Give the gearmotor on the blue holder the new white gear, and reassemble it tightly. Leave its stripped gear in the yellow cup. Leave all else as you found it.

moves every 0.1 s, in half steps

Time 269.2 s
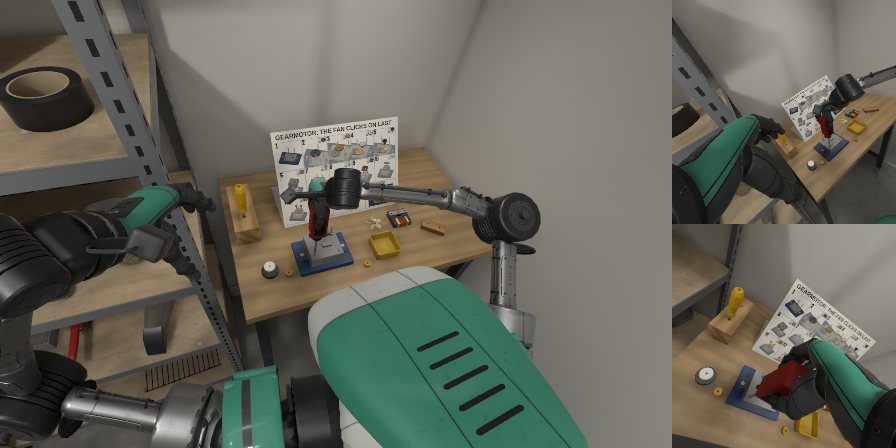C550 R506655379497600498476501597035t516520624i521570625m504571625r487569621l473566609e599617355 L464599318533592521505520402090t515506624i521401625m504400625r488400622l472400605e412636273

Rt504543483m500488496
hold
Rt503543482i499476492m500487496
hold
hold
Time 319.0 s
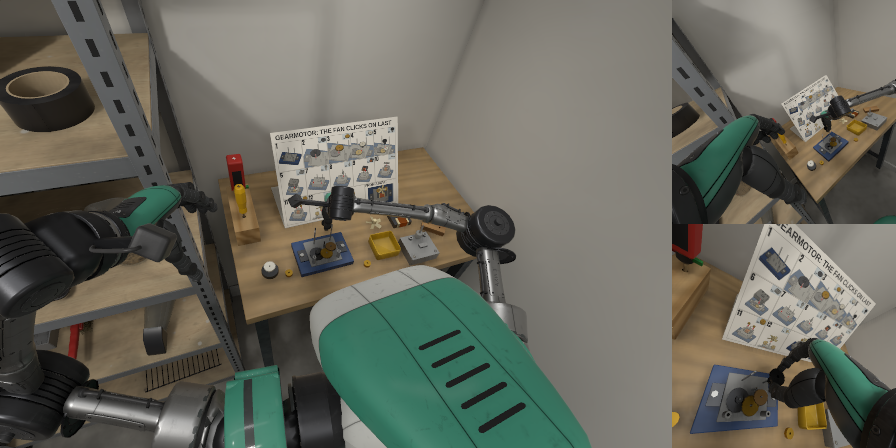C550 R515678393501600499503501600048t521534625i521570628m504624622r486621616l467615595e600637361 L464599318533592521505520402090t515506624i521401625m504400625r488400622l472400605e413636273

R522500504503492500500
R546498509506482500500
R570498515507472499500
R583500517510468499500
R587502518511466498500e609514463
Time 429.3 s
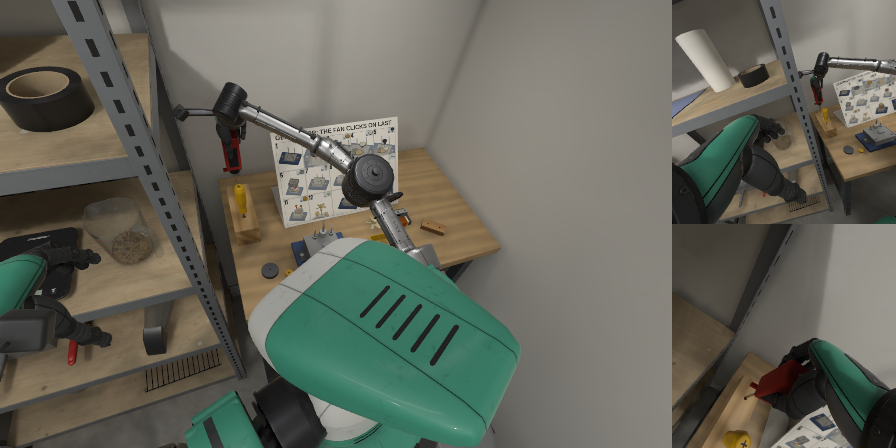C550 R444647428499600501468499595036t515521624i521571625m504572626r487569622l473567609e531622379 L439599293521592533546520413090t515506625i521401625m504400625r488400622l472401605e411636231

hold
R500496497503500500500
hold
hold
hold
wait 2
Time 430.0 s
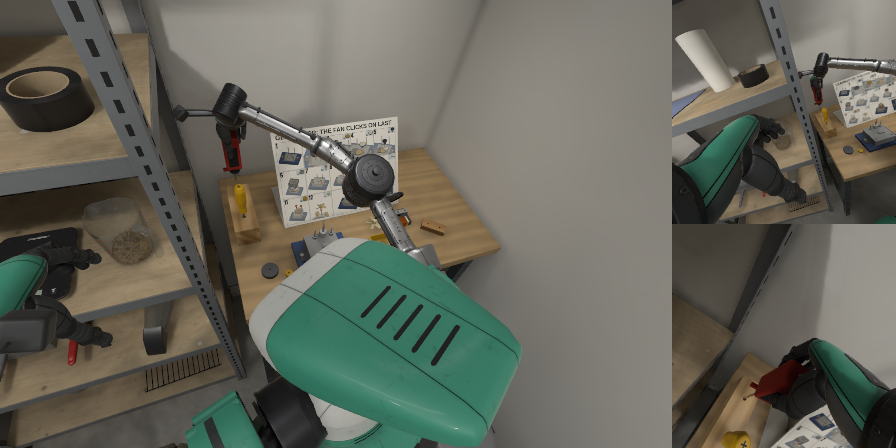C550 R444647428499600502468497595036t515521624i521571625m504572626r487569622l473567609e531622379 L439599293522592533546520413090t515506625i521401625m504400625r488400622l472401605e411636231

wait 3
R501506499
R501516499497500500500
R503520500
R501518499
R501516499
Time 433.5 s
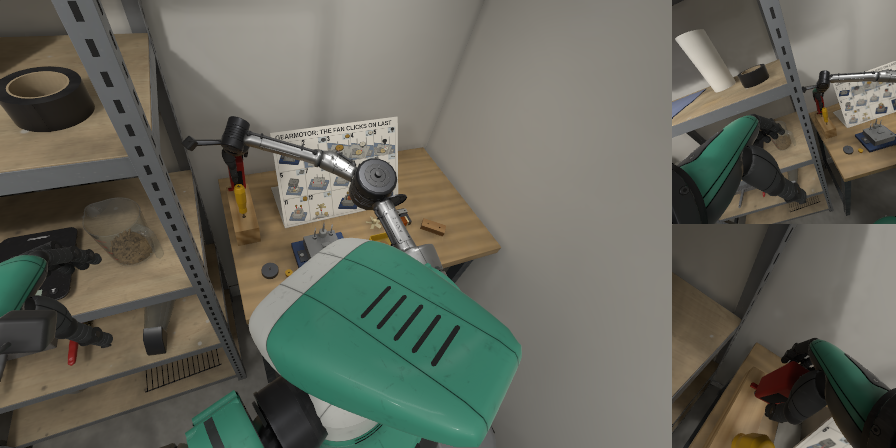C550 R444667428499600501468499595071t515504624i521591626m504590625r487589622l473590609e536630384 L439599293522592533546520413090t515506625i521401625m504400625r488400622l472401605e411636231

Rl500504499
hold
Rt500501500
Rl499503499
hold
hold
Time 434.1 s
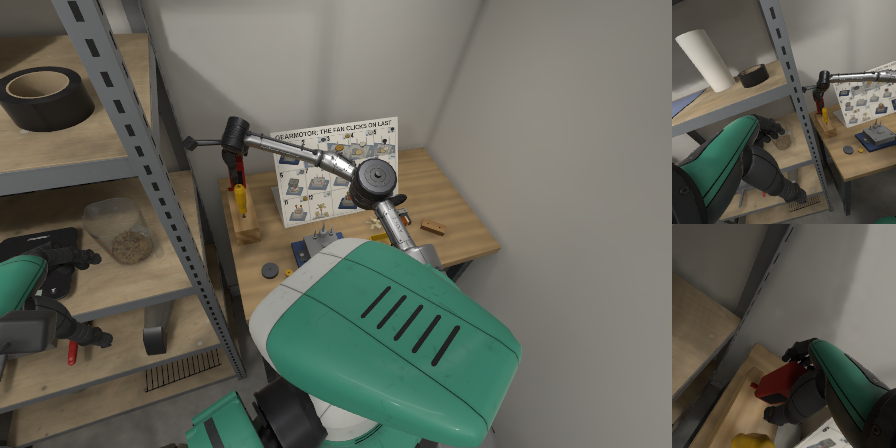C550 R444667428499600501468499595075t515502624i521592625m504592625r488592622l473593608e536630384 L439599293522592533546520413090t515506625i521401625m504400625r488400622l472401605e411636231

hold
hold
R499500501
hold
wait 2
R501472499
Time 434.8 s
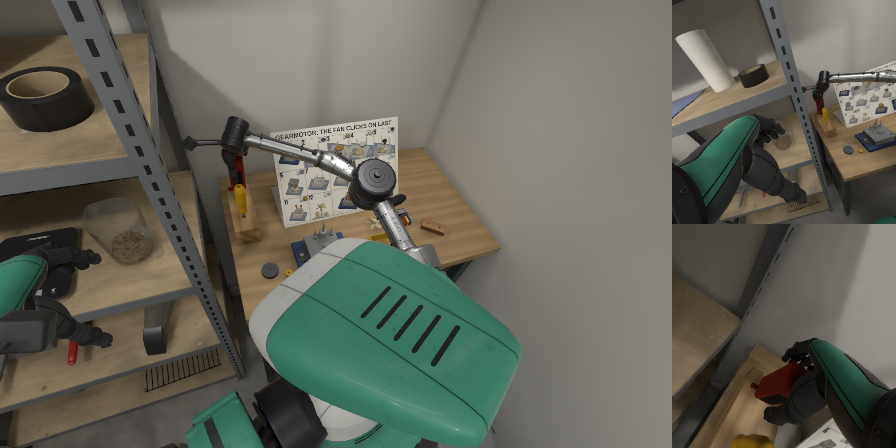C550 R444667428499600501468499595075t515502624i521592625m504592625r488592622l472593608e535630384 L439599293522592533546520413090t515506625i521401625m504400625r488400622l472401605e411636231

R501446499
R500428500
R503430497500498500500
R519440485500494500500e519470497
R540454472500488500500e555470512
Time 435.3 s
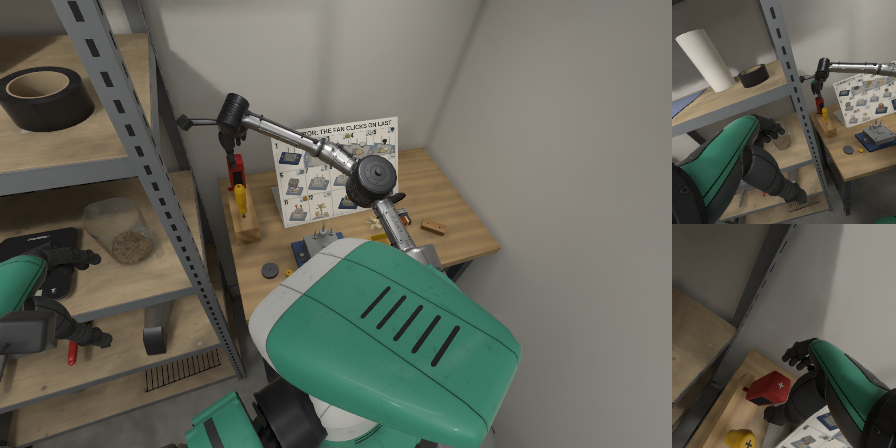C550 R445652427499600501467499594075t515502624i521592625m504592625r488592622l472593608e535624381 L438599293522592533546520413090t515506625i521401625m504400625r488400622l472401605e411636231

R566474456500480500500
R583488443500474500500
R592496435499472499500
R592498435497472497500e610506519
R589500435497472497500e604508510
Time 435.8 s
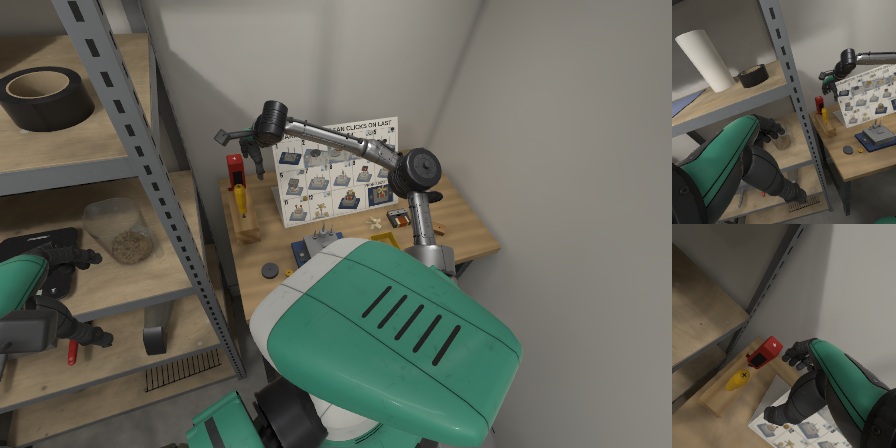C550 R465648413499600501448498585075t515502624i521592625m504592625r488592622l472593608e561622388 L439599293522592533546520413090t515506625i521401625m504400625r488400622l472401605e411636231

R585500439497472497500
R569498451497478497500
R550500465497484497500
R525502483
R507502493
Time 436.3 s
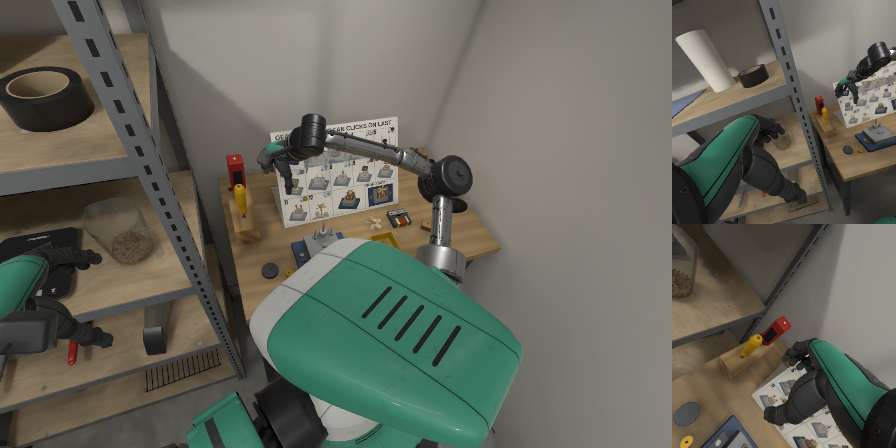C550 R480648401500600500434500575075t515502624i521592625m504592625r488592622l472593608e578626389 L439599293522592533546520413090t515506625i521401625m504400625r488400622l472401605e411636231

hold
hold
hold
B498499492
B494499477
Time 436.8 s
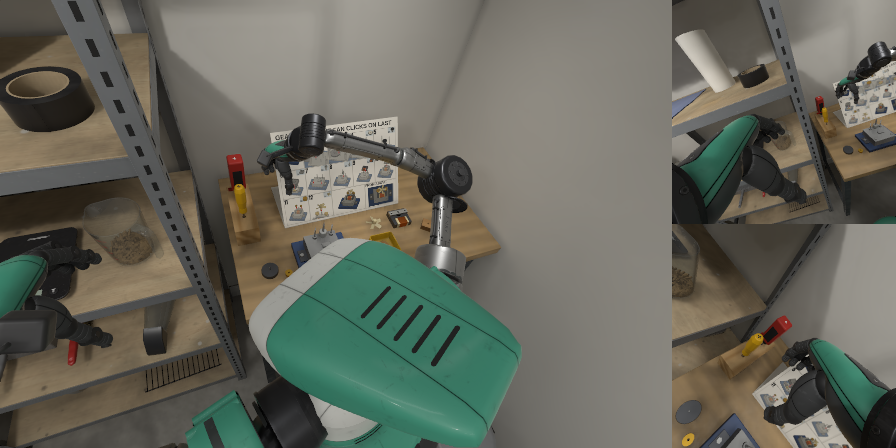C550 R480649401500600499434501576075t515502624i521592625m504592625r488592622l472593608e579626388 L439599294522592533545520413090t515506625i521401625m504400625r488400622l472401605e411636232

B489498461
B486498447
B483497436
B482497429
B481496427
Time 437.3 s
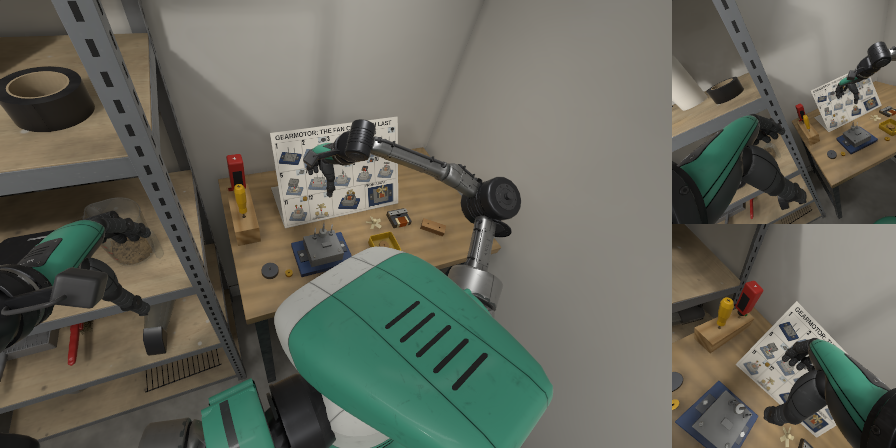C550 R511649403500600499450501587075t515502624i521592625m504592625r488592622l472593608e605626372 L449599306528592528528520406090t515506625i521401625m504400625r488400622l472401605e409636250

B482497429
B483497436
B486498447
B490498461
B494499478
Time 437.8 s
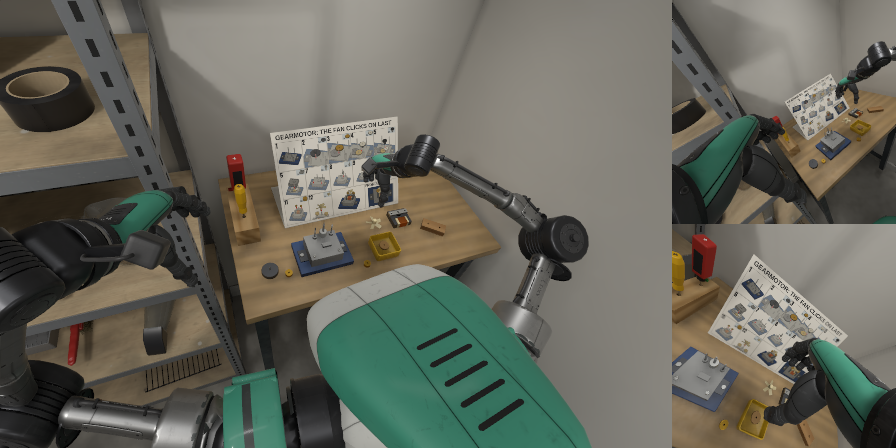C550 R544648399500600499469500595075t515502624i521592625m504592625r488592622l472593608e628626349 L463599316533592522508520402090t515506625i521401625m504400625r488400622l472401605e412636271

R497500503
hold
hold
hold
hold
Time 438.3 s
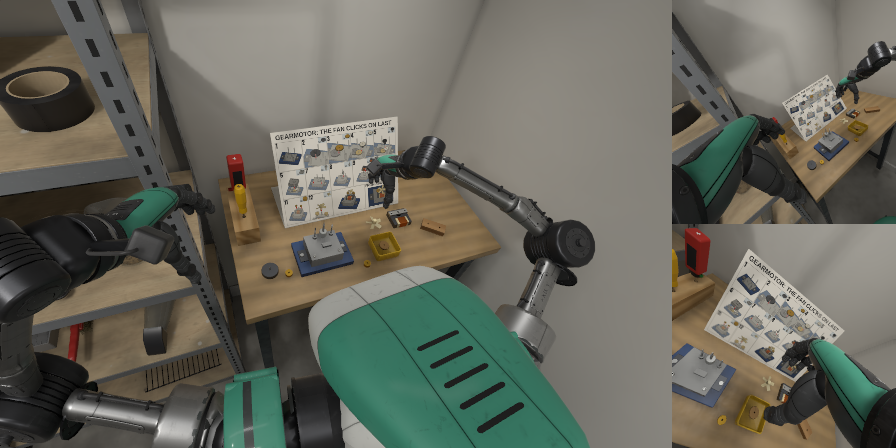C550 R545649399500600499471501596075t515502624i521592625m504592625r488592622l472593608e630626347 L464599317533592521506520402090t515506625i521401625m504400625r488400622l472401605e413636272

R515512513t500497500i500502500m500502500r500503500l500502499
R531526531t500495500i500505500m500504500r500505500l500504498
R547542549500498500500
R557548556
R561552561
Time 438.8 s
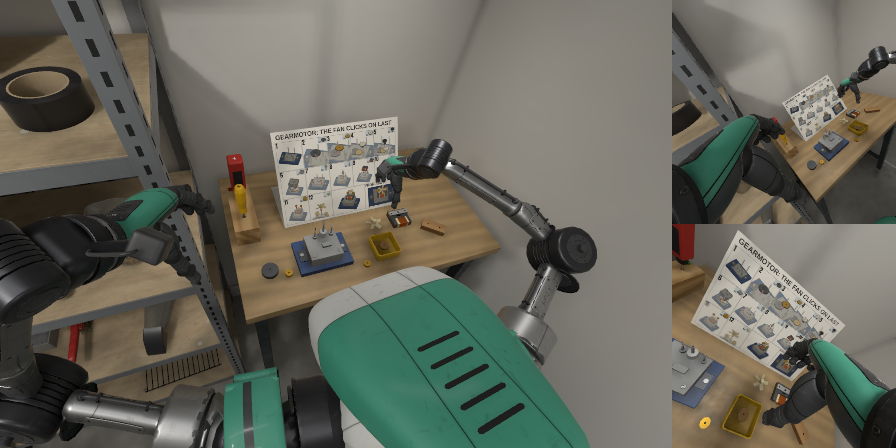C550 R554656407500600499470501595084t515497624i521596625m504596625r487597622l473594607e634631346 L464599317533592521506520402090t515506625i521401625m504400625r488400622l472401605e413636272

R561552561
R562552562501498501500e525528488
R561552561e522524488
R561552561e516522491
R558558558501500499500e512524495
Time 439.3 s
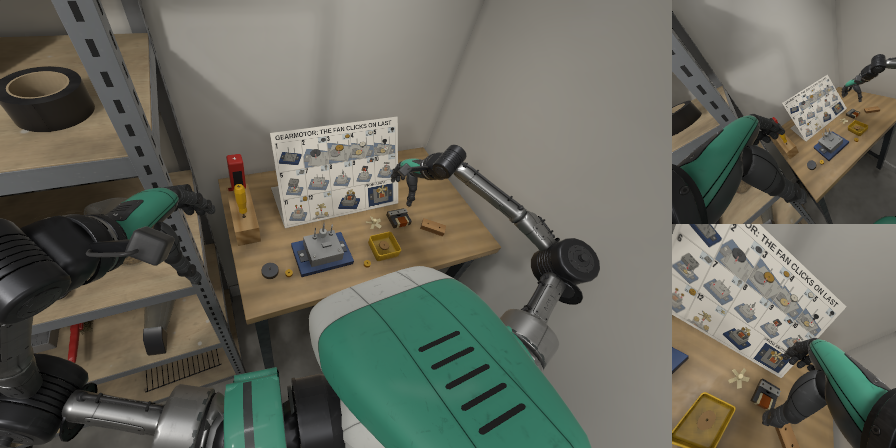C550 R570670423500600499468501595084t515497624i521597625m504596625r487597622l473594607e640638344 L464599317533592521506520402090t515506625i521401625m504400625r488400622l472401605e413636272

R546570547e510524496
R532584533
R518590516
R505586506501500501500
R500572500
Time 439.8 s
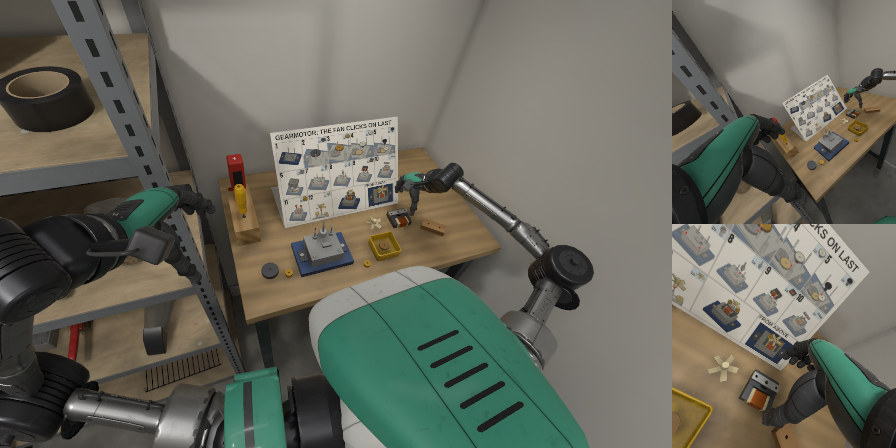C550 R577691430500600500468500595084t515497624i521597625m504596625r487597622l473594607e642645343 L464599317533592521506520402090t515506625i521401625m504400625r488400622l472401605e413636272

R500554500
R500528500
hold
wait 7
R501500499
hold
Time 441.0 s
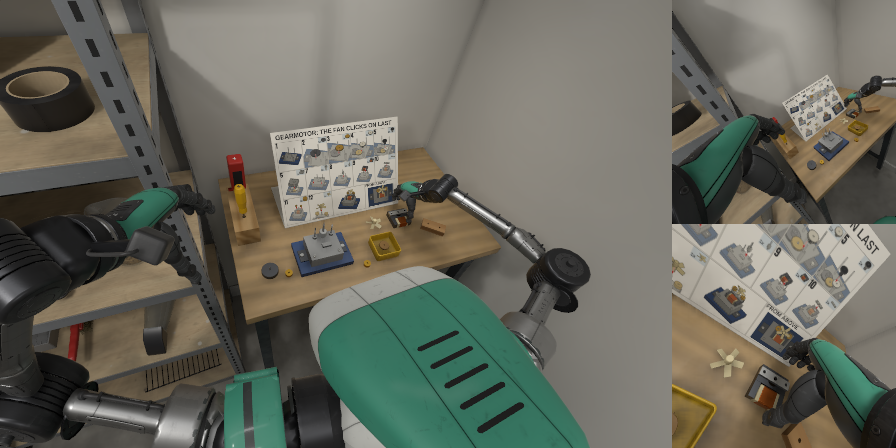C550 R577698430500600500468500595084t515497624i521597625m504596625r487597622l473594607e642648343 L464599317533592521506520402090t515506625i521401625m504400625r488400622l472401605e413636272

hold
hold
R501520501
R501538501500498500500
R501548501499498499500e497506503
R500542500
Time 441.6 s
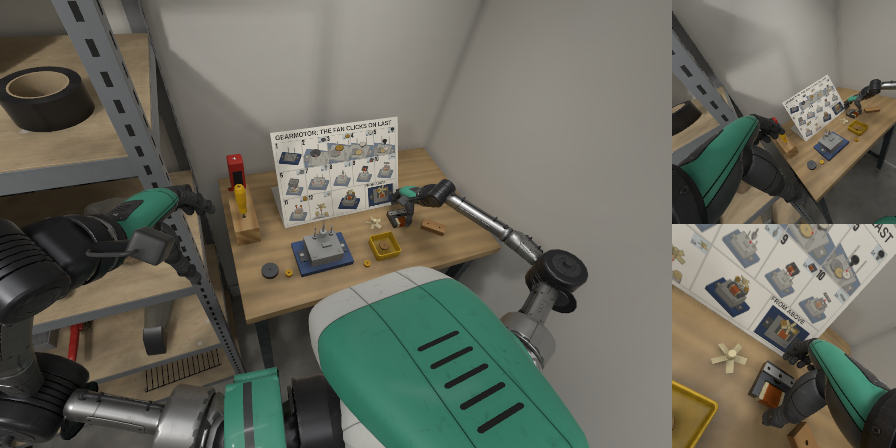C550 R578704430500600500467500594084t515497624i521597625m504596625r487597622l473594607e642649344 L464599317533592521506520402090t515506625i521401625m504400625r488400622l472401605e413636272

R500534500
R501528499
R500516500
hold
hold
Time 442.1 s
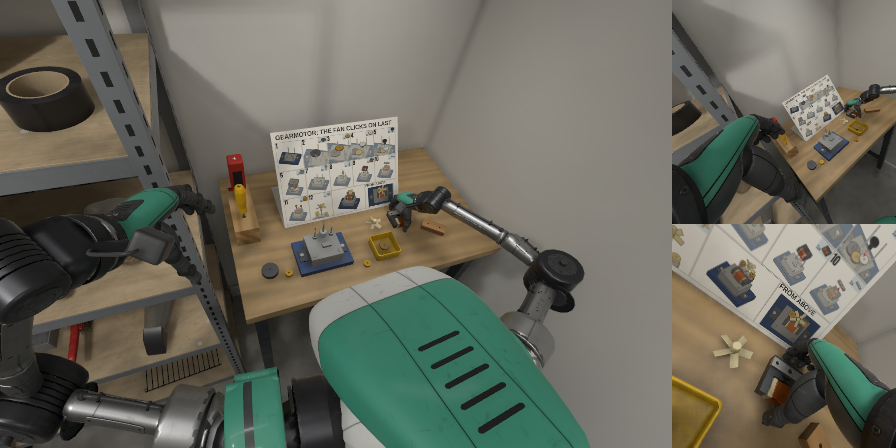C550 R578710430500600500467500594084t515497624i521597625m504596625r487597622l473594607e641650344 L464599317533592521506520402090t515506625i521401625m504400625r488400622l472401605e413636272

hold
Rt500506500i500493500m500494500r500495500l499493502
Rt500511500i500487500m500489500r500489500l499488502
Rt500512500i500487500m500488500r500489500l499491501
Rt500511500i500493500m500488500r500489500l500499499
Rt500504500i500499500m500495500r500495500l500499499
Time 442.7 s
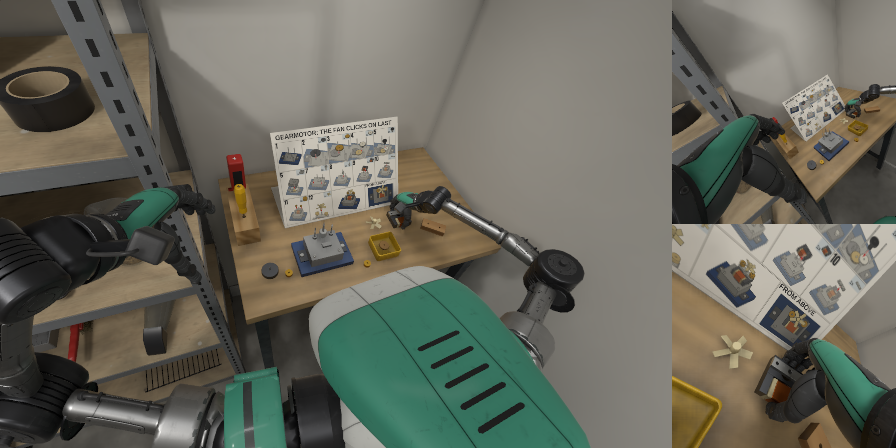C550 R578710431500600500467500594061t516508624i521585625m504584625r488584622l472584609e641650344 L464599317533592521506520402090t515506625i521401625m504400625r488400622l472401605e413636272

Rt500505500i500496500m500499500r500494500
Rt501523497i500487499m500495499r500498500
Rt502538492i499479498m500491498r500496499
Rt503543489i499477497m500488498r500495499
Rt503544488i499474496m500486497l500499500
Rr501494500l500497500
hold
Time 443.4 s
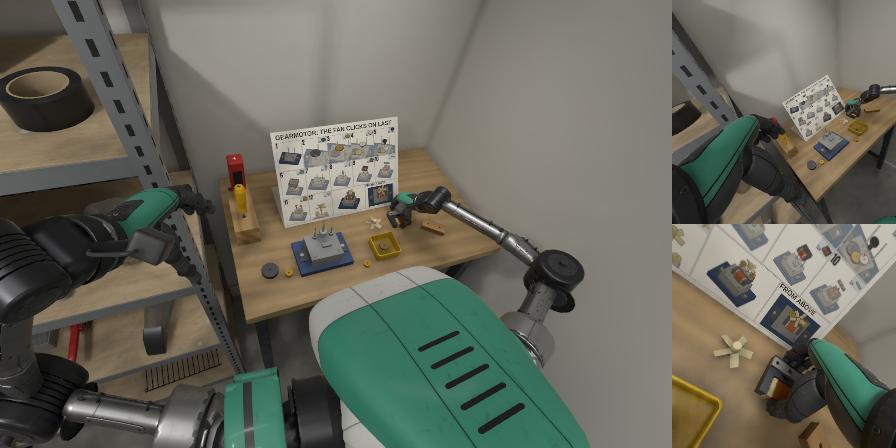C550 R578710430500600499467501594058t516511625i520583625m503584625r488584622l472579609e641650344 L464599317533592521506520402090t515506625i521401625m504400625r488400622l472401605e413636272

Rt502539490i500476496m501487498
R500488500t501532493i500480497m501489498r500496500
R500472500t500527495i500483498m501490498
R500444500t499523497i500485499m500492499r500497500
R500420500t499521497i500487499
R499398499t499520497m500493499
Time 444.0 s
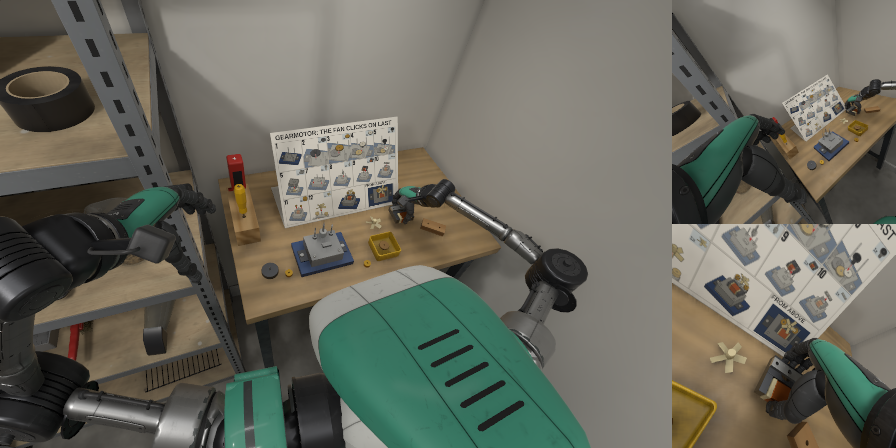C550 R578702431500600499467501594059t516510625i521583625m504583625r487584622l472579609e642648343 L464599317533592521506520402090t515506625i521401625m504400625r488400622l472401605e413636272

R499390499t500524497i500486499m500492499e496468501
R490392492t501533493i500481497m501490498r500496499e494462500
R477400483t502542489i499476496m501487497r500495499
R452424471t502544488i499475496
R426460457t502544488m500486498r501494500l500499500
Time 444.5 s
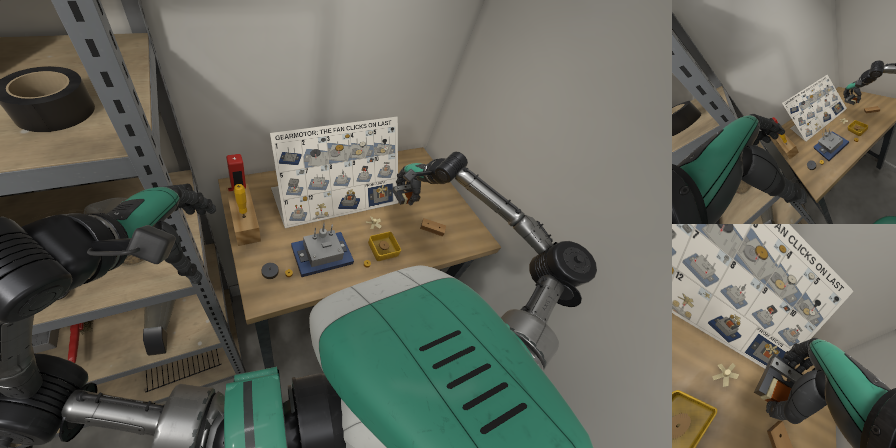C550 R573677428500600500467500595058t515510624i521583625m504583625r487583621l472579609e640640344 L464599317533592521506520402090t515506625i521401625m504400625r488400622l472401605e412636271

R409488448500498497500t502542489i500476496m500487498
R403494445t501538491i500478497m500488498r501495500
R406496445t501531494i500481498m500490498r500496500e468482521
R408496443t500526496i500484498m500491498r500497500e461478522
R406496442t500522497i500487498m500492498e455480525
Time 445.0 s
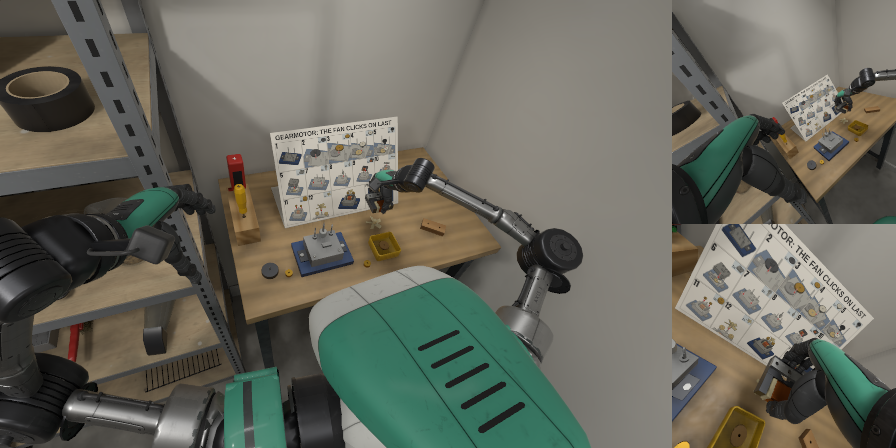C550 R549676414501600500467500594058t515510624i521583626m504583626r488584622l472578609e632637350 L464599317533592521506520402090t515506625i521401625m504400625r488400622l472401605e413636272

R405496443499498501500t499519498i500488499m500493499r500498499e448482526
R406498445e444482527
R406496445t500527496i499485499m500492499r500497500e437482525
R409498445t502539491i499479497m500489498r500496500e431484525
R410496446t504545488i499476496m501487497r500495500e430484521
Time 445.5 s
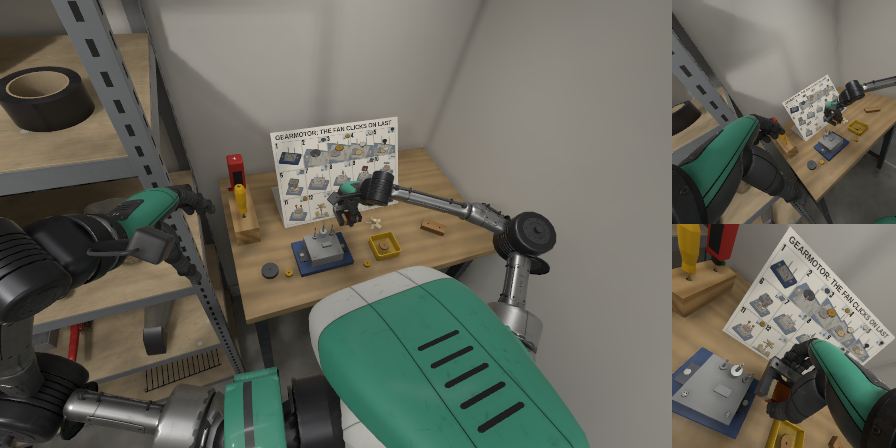C550 R525676400501600499466501594058t515509624i521582626m504583626r487583622l472578609e616632356 L464599317533592521506520402090t515506625i521401625m504400625r488400622l472401605e413636272

R426502457t504546487i500475495m501486497e438488516
R448510469t503545488r501494499
R474514483t502542489i500476496m500487497r501495499
Rt502536492i499479497m500489498
R500500497t501530495i499483498m500491499r500497500
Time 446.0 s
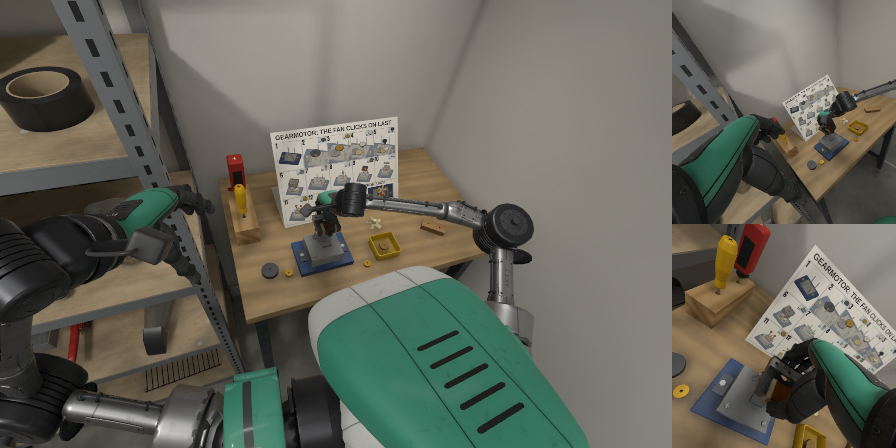C550 R513678394501600499466501594058t515510625i521582626m504583625r488583621l472578609e606631359 L464599317533592521506520402090t515506625i521401625m504400625r488400622l472401605e413636272

Rt500524496i499486498m500492498
Rt500520498i500488499m500493499r500498500
Rt500518498i500489499m500494499r500498500
Rt500522498i500487499m500493499
Rt501533494i499482497m500490498r500497500
Rt503544488i499476495m500487497r500495500
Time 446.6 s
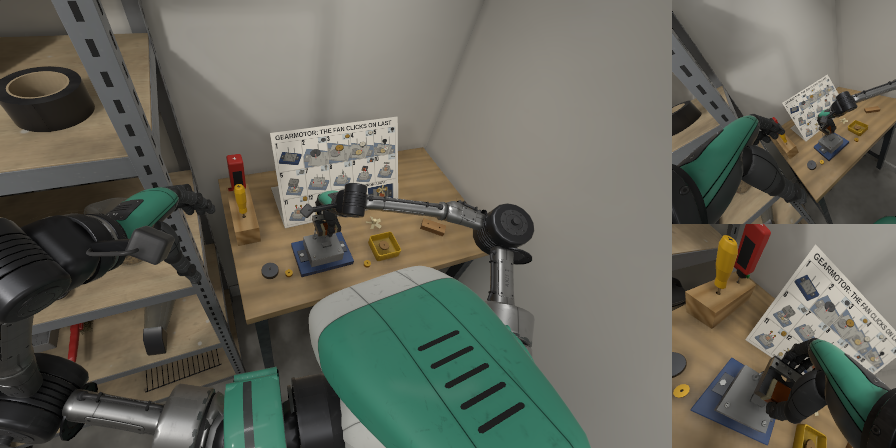C550 R513678394500600499466501594058t515509625i521583626m504583626r488583622l472578609e607632359 L464599317533592521506520402090t515506625i521401625m504400625r488400622l472401605e413636272

Rt503546487i499475495m500486497
hold
R501500499503498500500t503543488
R500506497508498500500t502538491i500478497m501488498
R500512497511498501500t501531494i500482498m501490498r500496500
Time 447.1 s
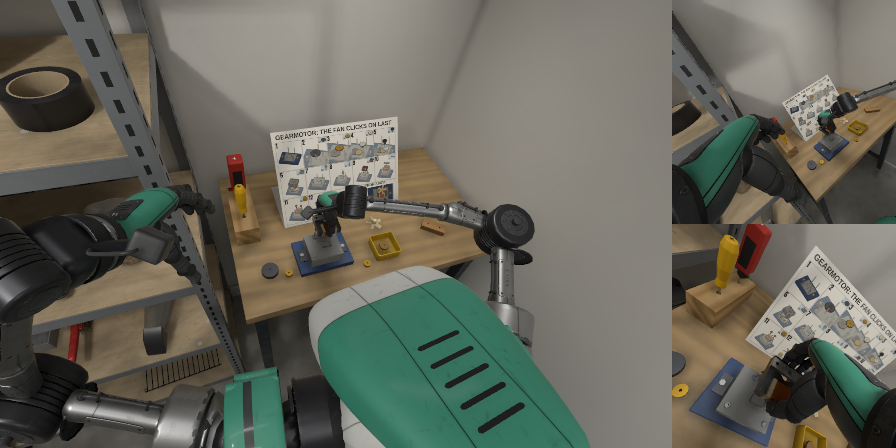C550 R513679394500600502465498594058t516510625i520583625m503583625r487583622l472578609e607632359 L464599317533592521506520402090t515506625i521401625m504400625r488400622l472401605e413636272

R500516497510500502500t500524496i500485498m501492498r500497500
R500514497506500500500t499519498i500488499m500493499r500498500
R500510497t499516498i500489499m500494499
R500506500t499518498
Rt500527496i500486498m501492498
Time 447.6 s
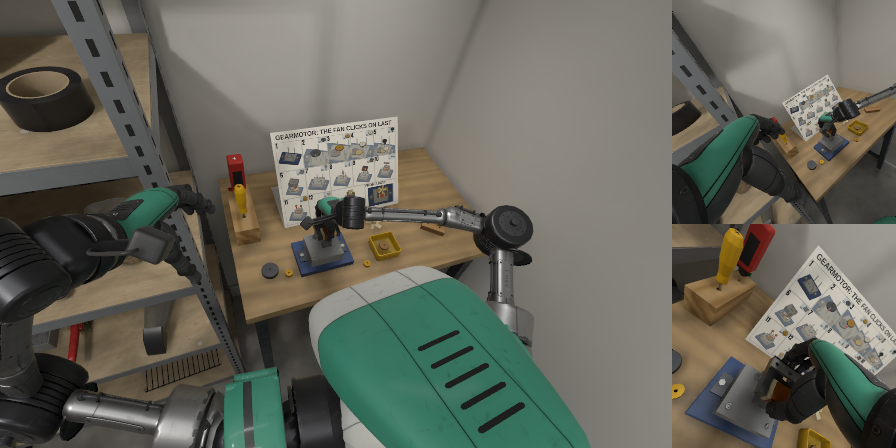C550 R513683393500600507465494593059t515509624i521583625m504583625r487583622l472578609e607633359 L464599317533592521506520402090t515506625i521401625m504400625r488400622l472401605e413636272

R500500500t502540491i500479497m501489498r501496499
R500498497t503546487i500475495m501487497r501495499
hold
hold
R501496499t502542489i499477496
R503496500t501536492i499480497m500489498r500496500
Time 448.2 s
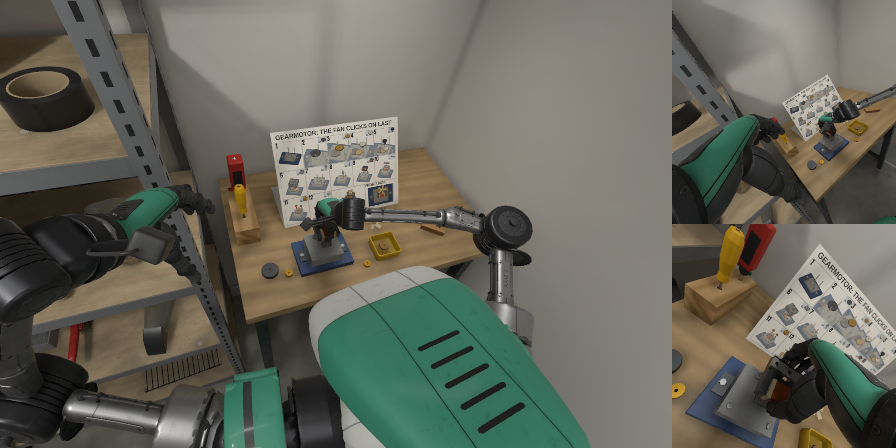C550 R513684393500600507465494593058t515510625i521582625m505583625r488583622l472578609e607634360 L464599317533592521506520402090t515506625i521401625m504400625r488400622l472401605e413636272

Rt501529495i499484498m500491498r500497500
R500498500t500521497i500487499m500493499r500498500
R500498500t500517498i500490499m500494499
Rt500514498i500491499m500495499r500499500
R500496500t500519498i499489499m500494499
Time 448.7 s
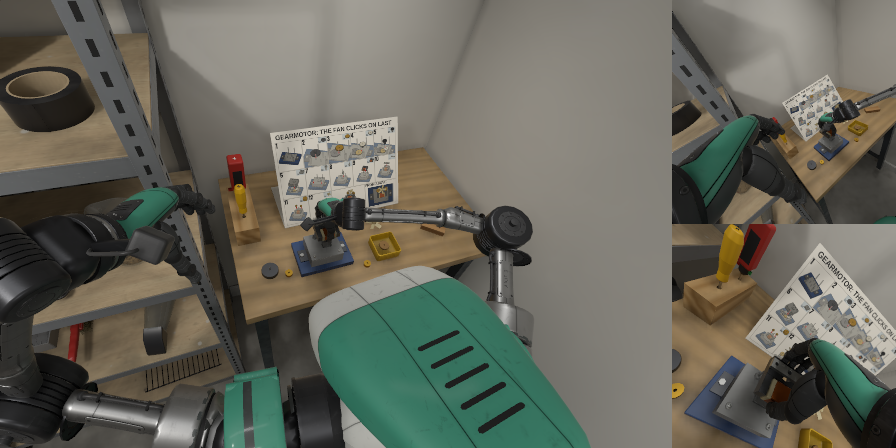C550 R513684394500600507465494593059t515509624i521583625m504583625r488583622l472578609e608634360 L464599317533592521506520402090t515506625i521401625m504400625r488400622l472401605e413636272

R499496499t501529495i499484498m500491498r500497500
Rt503543489i499477496m500488497r500495500
R500498497t503546487i500475495m500487497
Rr500495499
Rt503543489i500476496
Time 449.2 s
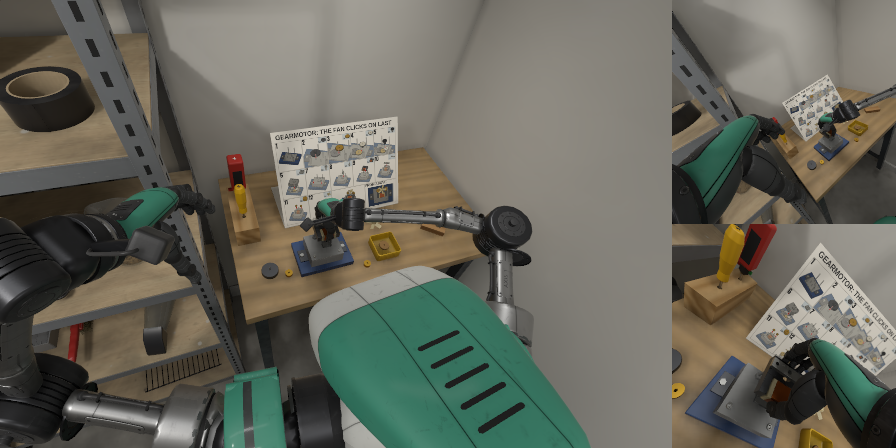C550 R513685393500600507465494593058t515510624i521582625m504583625r487583622l472578609e607634360 L464599317533592521506520402090t515506625i521401625m504400625r488400622l472401605e413636272

R501498499t502539491i499478497m500488498
R501500499t501532494i499482497m500490498r500496500
R501502499t501525497i500486499m500492499r500498500
Rt500519498i500488499m500494499
Rt500516498i500490499m500495499r500499500
